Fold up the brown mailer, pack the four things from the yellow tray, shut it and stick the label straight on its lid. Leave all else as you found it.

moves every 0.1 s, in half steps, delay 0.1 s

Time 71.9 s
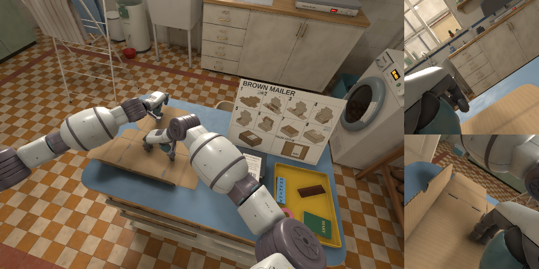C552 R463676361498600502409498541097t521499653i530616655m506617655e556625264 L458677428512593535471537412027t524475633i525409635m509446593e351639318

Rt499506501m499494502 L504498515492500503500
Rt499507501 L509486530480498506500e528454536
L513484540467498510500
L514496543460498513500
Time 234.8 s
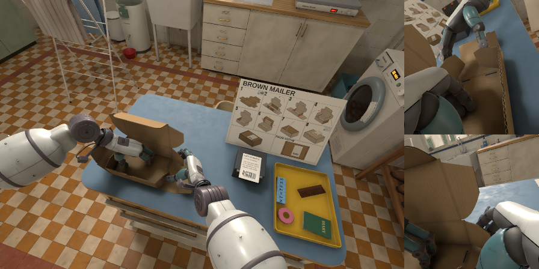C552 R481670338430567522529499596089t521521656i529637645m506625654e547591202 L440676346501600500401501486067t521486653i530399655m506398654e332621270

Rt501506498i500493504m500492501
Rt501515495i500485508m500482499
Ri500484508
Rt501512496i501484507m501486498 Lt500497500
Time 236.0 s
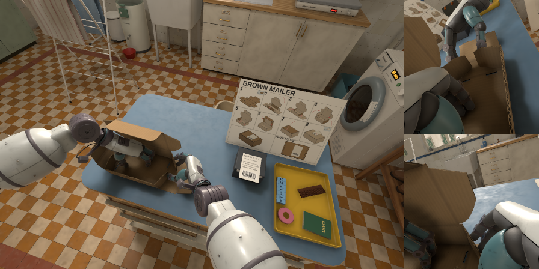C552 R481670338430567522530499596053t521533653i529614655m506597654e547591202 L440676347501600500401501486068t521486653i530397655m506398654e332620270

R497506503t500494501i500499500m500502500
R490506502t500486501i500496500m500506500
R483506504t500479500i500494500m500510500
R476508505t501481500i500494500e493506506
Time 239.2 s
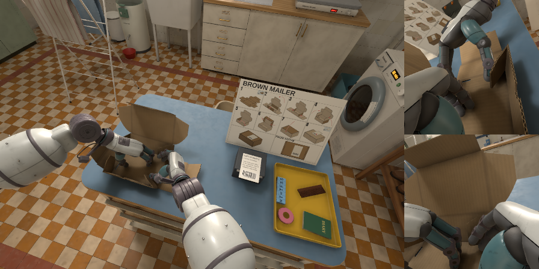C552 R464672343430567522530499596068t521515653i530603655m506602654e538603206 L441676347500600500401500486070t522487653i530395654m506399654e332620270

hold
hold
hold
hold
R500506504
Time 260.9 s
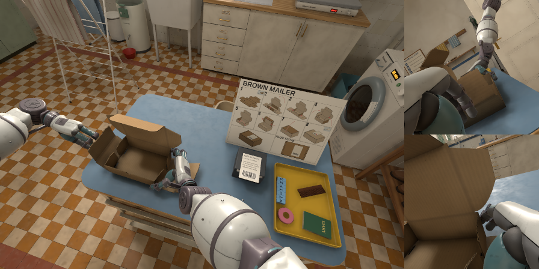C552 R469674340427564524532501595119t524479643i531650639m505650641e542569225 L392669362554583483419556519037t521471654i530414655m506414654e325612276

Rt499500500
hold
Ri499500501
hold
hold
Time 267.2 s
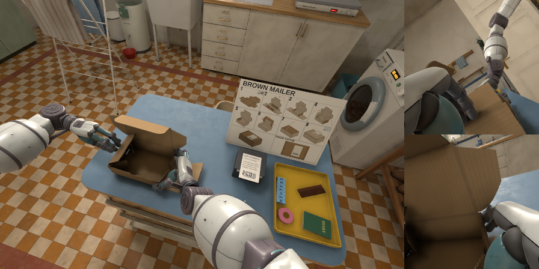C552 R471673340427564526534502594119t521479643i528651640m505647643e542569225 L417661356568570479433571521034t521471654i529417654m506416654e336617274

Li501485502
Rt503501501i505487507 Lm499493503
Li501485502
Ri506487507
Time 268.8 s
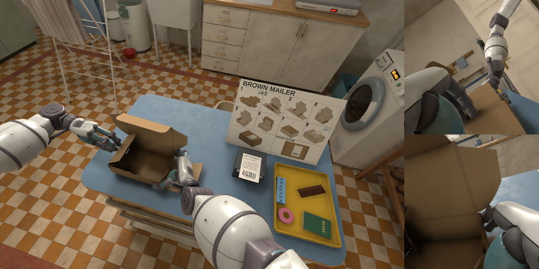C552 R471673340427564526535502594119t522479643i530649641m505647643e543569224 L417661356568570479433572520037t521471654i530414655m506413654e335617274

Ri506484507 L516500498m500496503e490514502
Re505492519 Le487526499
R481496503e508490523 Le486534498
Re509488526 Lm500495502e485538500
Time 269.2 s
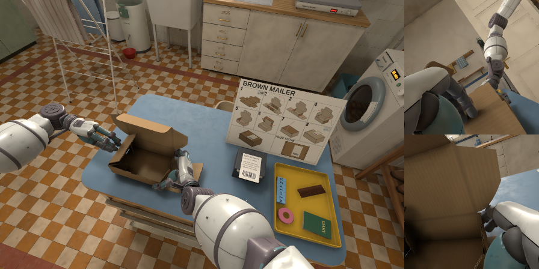C552 R471673340427564526535502594119t522479643i530648641m505647643e544568226 L417661356568570479433571520036t521471654i530414655m506414655e333620274

Re510490526 Le483544499
Re511490524 Le482546501
Re511492524 Le484548502
Ri505485507e509492524 Le486546503
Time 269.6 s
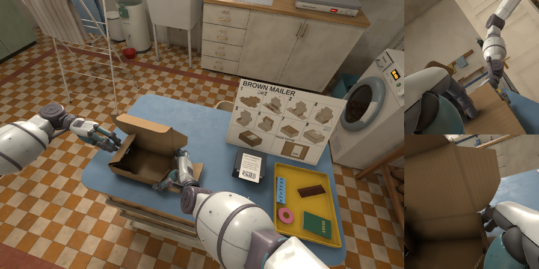C552 R471673340427564526535502594119t522479643i530648641m505647643e547566230 L417661356568570479433571520036t521471654i530414655m506414655e328628274

Re508494521 L513500499e487546505
Re506494520 Le489544506
R482496501e507496518 Le491542505
R482496501i504484507e504498515 L514502497e491540505
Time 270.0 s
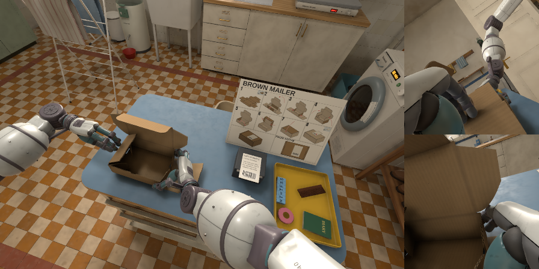C552 R471673341427564526535502593119t522479643i530648641m505647643e550565233 L417661356568570479433571521036t521471654i530414655m506414655e324637274

Ri504485507e503500514 Le493534506
Ri504485507e502500512 Li500484501m499494501e496530505
R482498501t502501500i504485508e500500511 Le500526504
Re497502512 L515506496499500502500
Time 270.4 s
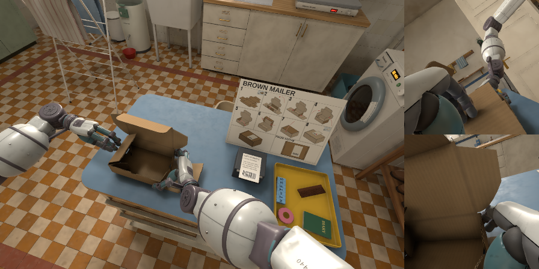C552 R471673341427563526535502593119t522479643i530648641m505647643e551565234 L417661356568570479433571521037t521471654i530414654m506413654e321644275

Ri505484508 Li500485502
R480500500e496502509 Lm500495502e504510502
Rt502501500e496502509
hold
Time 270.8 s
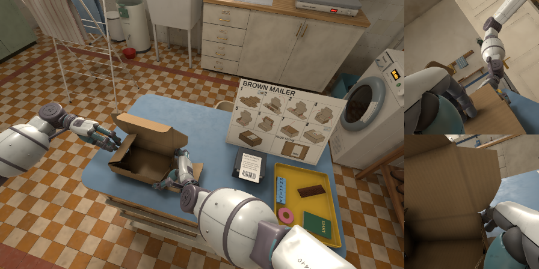C552 R471673341427563526536502593119t522479643i529649641m505647643e552565234 L417660356568570479433571520037t521471654i530413654m506413654e320647276

hold
Ri505483507
hold
Ri506483507 Li500485502
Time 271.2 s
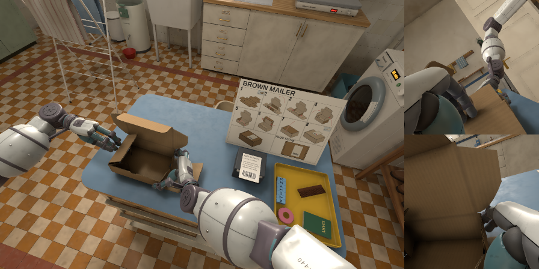C552 R471673341427563526536502593119t522479643i529648641m505647643e552565234 L417660356568570479433571520037t521471654i530414654m506413654e320648276

hold
R483500499 L512512498501500503500
L506520501m500496502
L497524501m500496502
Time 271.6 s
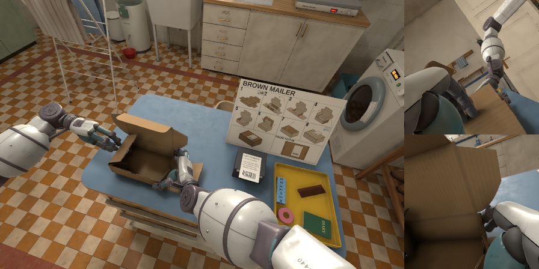C552 R471673341427563526536502593119t522479643i530648641m505647643e552565234 L416661356568570479433571521038t521471654i530413655m506413655e320648276

L489522504i500486502
L479520508i500487502
L472520510500500500500m500499501
Rt499501500i502491504 L462520512499498497500i500492501m500503499
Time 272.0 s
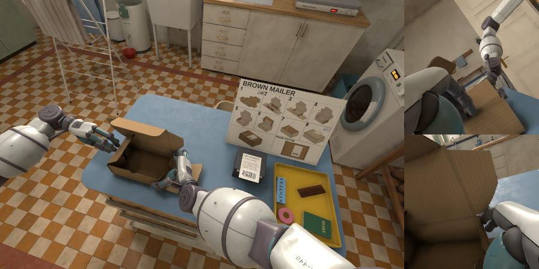C552 R470673341427564526535502594119t525479643i533642644m505647643e552565235 L412665357568570479433571521042t521471654i530407656m506409656e320648276

Ri502493503 L457518514498498495500i500497500
Rt498502501i501494503 L452514514498500495500i500506499m500503499
Ri501496502 L455510513499500493500i500511498m500502499
Ri499497502 L463502510497500492500i500510498
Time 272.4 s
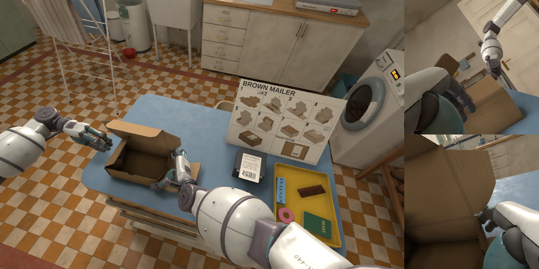C552 R469673340427564524533502595119t523479644i536641645m505647643e551565235 L404668360571567478436574520042t521471654i530405656m506413655e319647276

Rt496502500i498498501 L473492508496500489500i500506499e498492506
Rt498502500i497498501 L485490504497500492500
Rt498502500i497498500
R500502500t498502500i497499500 L500500500i500501500
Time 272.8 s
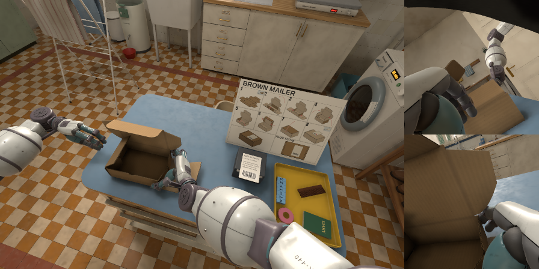C552 R469673340427564524532502595119t521480644i534643644m505647643e551565235 L399666362575562477440578518037t521471654i530413655m506414655e318646277

Ri496500500 L500500500
Rt499501500i496501499
Rt499500500
Rt496501500i498501499
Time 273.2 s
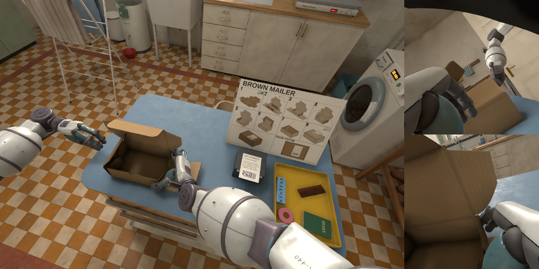C552 R469673340427564524532502595119t520481644i530645643m505647643e552565235 L399667362575562477440578518037t521471654i530414655m506414655e318646277

Rt498501501i499501500
Rt497502501i500501500
Rt498502501
Ri501500500
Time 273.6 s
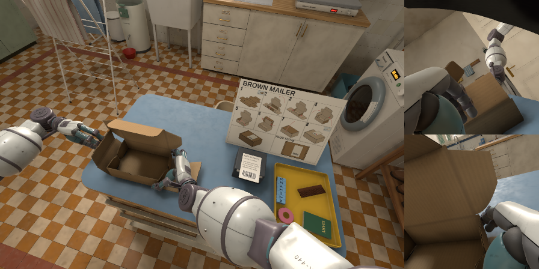C552 R469673340427564524532502595119t518481644i528647642m505647643e552565235 L399667362575562477440578518037t521471654i530414655m506414655e318646277

Rt501501500
Rt500501500i501500500 L492488488502496505500
Rt501500499i501500500 L485474469503490512500
Rt502500499 L488466467504490515500
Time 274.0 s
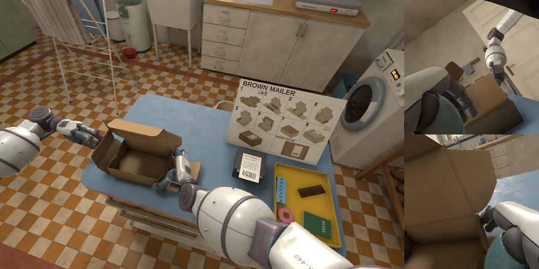C552 R469674341427564524532502595119t518481644i529648642m505647643e552565235 L398665360573565479438576517037t521471654i530414655m506414655e317646275

Rt502499499 L502470479502494510500
Rt502499500 L518480493
Rt502499500 L528494497500500500500
Rt503500500 L533498495
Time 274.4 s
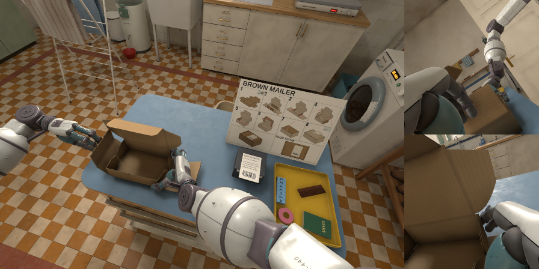C552 R469673340427564524532501595119t520480643i530648641m505647643e551565235 L399660356570569483432572516037t521471654i530414655m506414655e309648270

Rt503500500 L532494492
L533494490e508502501
L532494492
Rt501500500 L534498493
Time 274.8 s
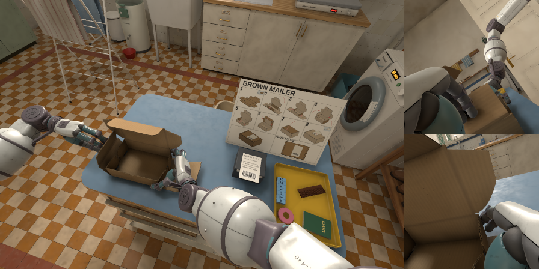C552 R469673340427564524532501595119t522480643i530648641m505647643e552565235 L406659355570569483433572516036t521471654i530414655m506414655e311649270

L534500493
L532502492i500499500
L529502493
L520502494
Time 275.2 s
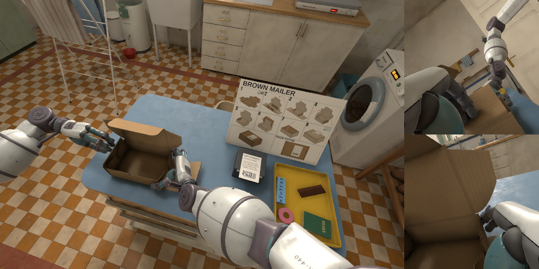C552 R469673340427564524532501595119t523479643i530648641m505647643e552565235 L412659353570569483433572516036t521471654i530414655m506414655e313650270

hold
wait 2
Ri501499500
hold
L504502500501500503500
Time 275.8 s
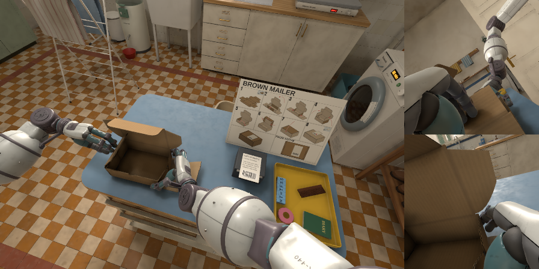C552 R469673340427564524532501595119t523479643i530648641m505647643e552565235 L414660353570569483433572516037t521471654i530414655m506414655e315651270

L508504501
L511506500500500504500
L512510497500500504500
L512510497502500505500
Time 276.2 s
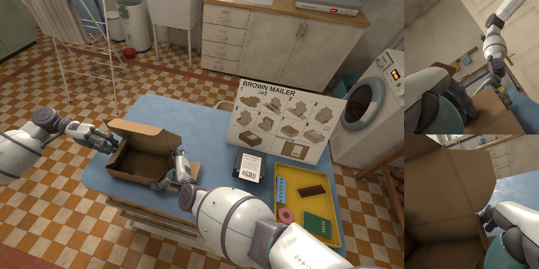C552 R469673340427564524532502595119t523479643i530648641m505647643e551565235 L416660352569571483431571517037t521471654i530413655m506414655e315650270

L512510497502500505500i500501500
L515510500501500507500
Ri500500501 L516512503500500509500
L514510504501500507500
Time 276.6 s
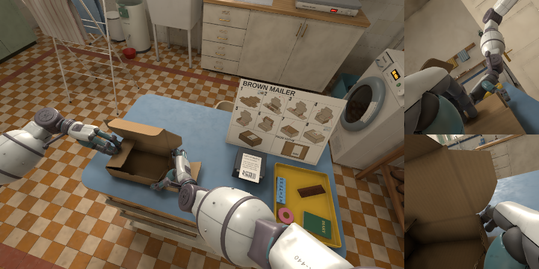C552 R469673340427564524532501595119t523479643i530648641m505647643e552565235 L418662352566574484429568518036t521471654i530414655m506414654e316650271

Lm500499501
Rt500500501
hold
Ri499498500
Rt499499500 L506506501502500510500
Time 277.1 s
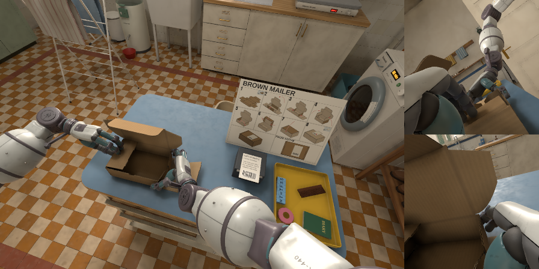C552 R469673340427564524533501595119t523479644i530649641m505647643e552565235 L419663353564575485427566518037t521471654i530414655m506413655e317650272

L511510500504500521500
Ri500499501 L513510499506500527500
L512512498507500529500m500501500
Rt500499499 L510516498506500531500e487472525
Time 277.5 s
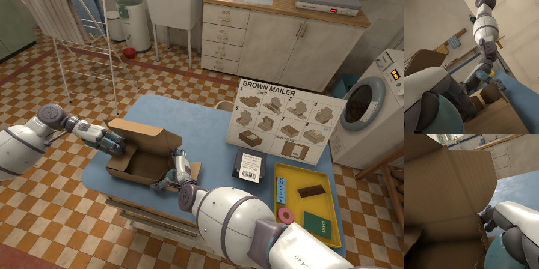C552 R469673340427564524532501595119t522478643i530648641m505647643e551565235 L421665353553584487419555520037t521471654i530414655m506412655e316647274

Rt500495499 L510516498508500532500e489468526
Rt500494499 L507518499508500532500m500502500
Rt501495499 L507514499507500529500m500502499
Rt500497499 L507514499506500527500
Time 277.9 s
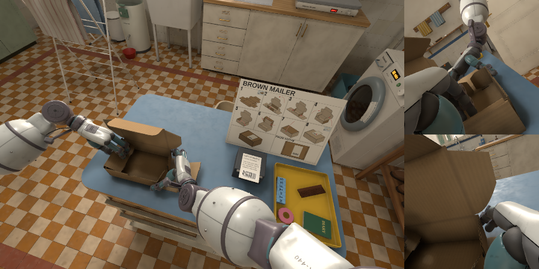C552 R469673340427564524532501595119t521472642i530648642m505647643e552565235 L422669352533594492409534522037t521471654i530413655m506413655e314641279

Rt500497499 L507510499506500522500
L504506500503500514500
L500502500501500507500i500501499
Ri500500499
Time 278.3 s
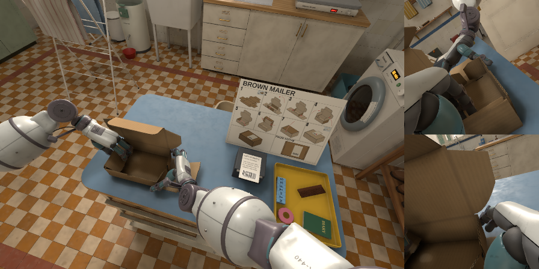C552 R469673340427564524532501595119t521469641i530648642m505647643e551565235 L422670352521598495405522523036t521471654i530414655m506414654e315638282

hold
Rt500501500i500500501
R504500502t500503502i500497503m500497503
R510498507499498502500 Lm500500501
R508498508499494502500t500503502i500499500m500499500 Li499500501
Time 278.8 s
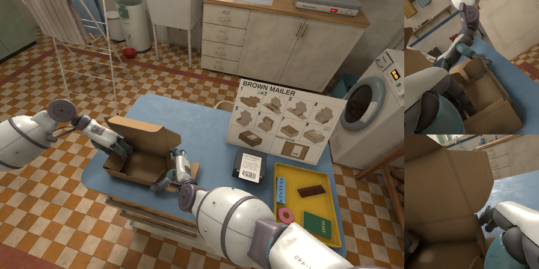C552 R469673340427564524532501595119t521470642i530647643m505646644e552565235 L422670352520598495405521523036t521471654i530414654m506414654e315638282

R502500505500490500500
R498500504500492500500t500503501i500499500m500500499
R499500502500496500500 Lt500499499
Rt501501500
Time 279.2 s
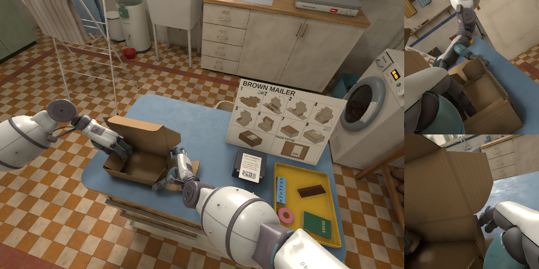C552 R470673342426564520528502596119t521472643i530646643m505645644e554570232 L422670352520598495405521523037t521471654i529414655m506414655e315638282

Lt500498499i501501499m500500499
hold
hold
hold
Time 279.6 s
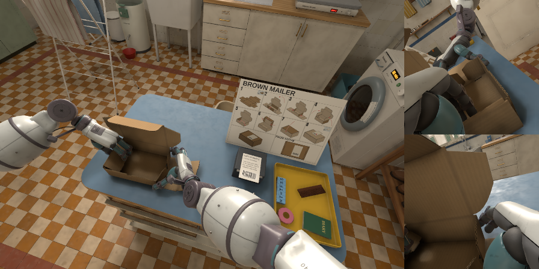C552 R470673342426564520527502596119t521473643i529646643m505645644e554570232 L422671352520598495405521523037t521471653i530414654m506414654e315638282

R499498506500498500500
R500498509500496500500t500503502i500497502
R501498507500496500500i501496502m500499501 Lt500497500
hold
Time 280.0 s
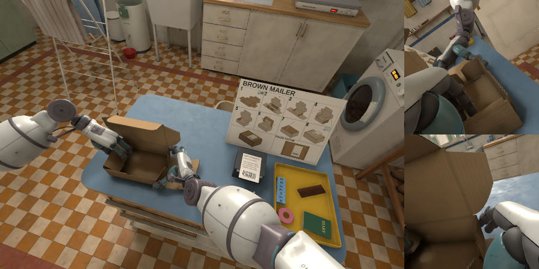C552 R470673343425564518525502597119t521473644i529645643m505645644e554572231 L422671352520598495405521523037t522471653i530414654m506414654e315638282

Rt500503501 Li500500501
Rm500499500
Lt499497500
Ri500497502 Lt499497500i500502500
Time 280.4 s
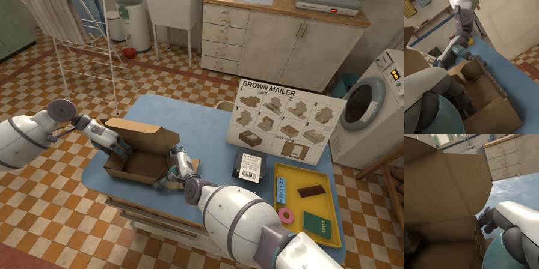C552 R470673343425564518525502597119t521476645i530643644m505643645e554573231 L422670352520598495405521523037t522471653i530413655m506413654e315638282

Rt501501501m500500501
Rm500499501
Rt501502501i500497501
Ri500497501 Li500502499
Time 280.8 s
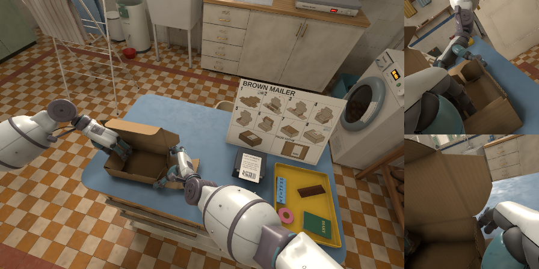C552 R470672343425564518525502597119t521475645i530642645m505643646e554573231 L422670352520598495405521523037t521471653i530413655m506413654e315638282

Rt501503501 L500502500499498502500t500498499i500503499m500502500
L497500501500494504500t500499500m500504501
L496500500503494508500i500501500m500504500
L493500501502496510500t500495499i500502499m500500499
